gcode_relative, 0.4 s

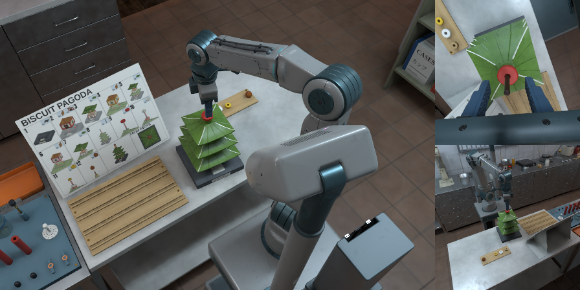R 446 44 284, 0 -1 -100, -94 34 0, 50. Base. Camera -240 425 1195, 49 -30 -82, -53 -85 -1

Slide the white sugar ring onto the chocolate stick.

G91 G1 X40.9 Y-34.6 Z32.0 A0.0 B-0.1 C0.5 S43.9
